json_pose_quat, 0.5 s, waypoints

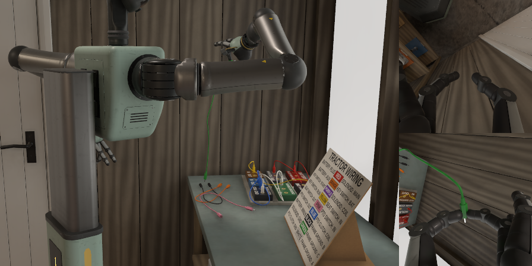R 555 70 559, 19 87 -46, -17 49 85, 5, tips 0 -14 129, 23 85 142, 0 9 131, -23 85 141. L 151 506 130, 3 8 -100, -45 89 6, 21, tips 0 21 145, 23 -103 129, 0 -19 146, -23 -102 129. Base. Camera -540 -1266 606, 57 80 -19, 82 -58 1
{"right": {"position": [0.555, 0.070, 0.559], "rotation": [0.127, -0.023, 0.855, 0.503], "gripper": 0.005, "thumb": [0.000, -0.014, 0.129], "index": [0.023, 0.085, 0.142], "middle": [0.000, 0.009, 0.131], "ring": [-0.023, 0.085, 0.141]}, "left": {"position": [0.151, 0.506, 0.130], "rotation": [0.026, -0.232, 0.972, 0.037], "gripper": 0.021, "thumb": [0.000, 0.021, 0.145], "index": [0.023, -0.103, 0.129], "middle": [0.000, -0.019, 0.146], "ring": [-0.023, -0.102, 0.129]}, "base": [0.000, 0.000, 0.000]}

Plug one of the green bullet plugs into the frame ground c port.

{"right": {"position": [0.555, 0.070, 0.558], "rotation": [0.123, -0.021, 0.855, 0.503], "gripper": 0.000, "thumb": [0.000, -0.011, 0.128], "middle": [0.000, 0.004, 0.128], "ring": [-0.023, 0.085, 0.142]}, "left": {"gripper": 0.022, "middle": [0.000, -0.018, 0.146], "ring": [-0.023, -0.101, 0.130]}, "base": [0.000, 0.000, 0.001]}
